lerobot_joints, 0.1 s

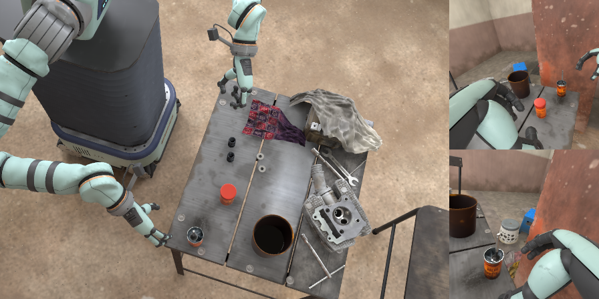R joints -20 66 31 119 66 -63 95, 437 -508 131, 39 34 -86, 64 -77 -1, 64, tips 12 1 105, 18 78 105, 3 78 105. L joints 85 15 -47 85 87 -74 68, 495 -195 234, -35 -43 -83, -77 64 -1, 17, tips 14 -19 91, 14 -60 92, 5 -37 62. Torso joints 153. Camera 589 -713 1198, -6 38 -92, 95 30 6
{"right_j1.pos": -20.3, "right_j2.pos": 65.8, "right_j3.pos": 30.6, "right_j4.pos": 119.3, "right_j5.pos": 66.1, "right_j6.pos": -62.6, "right_j7.pos": 94.8, "right_grip.pos": 79, "right_thumb_x.pos": 12.4, "right_thumb_y.pos": 1.3, "right_thumb_z.pos": 104.5, "right_index_x.pos": 18.0, "right_index_y.pos": 77.6, "right_index_z.pos": 105.2, "right_middle_x.pos": 3.1, "right_middle_y.pos": 77.9, "right_middle_z.pos": 104.9, "left_j1.pos": 84.6, "left_j2.pos": 15.4, "left_j3.pos": -47.3, "left_j4.pos": 84.9, "left_j5.pos": 86.9, "left_j6.pos": -74.0, "left_j7.pos": 67.9, "left_grip.pos": 21, "left_thumb_x.pos": 13.9, "left_thumb_y.pos": -19.0, "left_thumb_z.pos": 90.6, "left_index_x.pos": 14.0, "left_index_y.pos": -59.6, "left_index_z.pos": 91.9, "left_middle_x.pos": 5.2, "left_middle_y.pos": -36.9, "left_middle_z.pos": 61.9, "t1.pos": 153.1}

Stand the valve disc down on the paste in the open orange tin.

{"done": true}
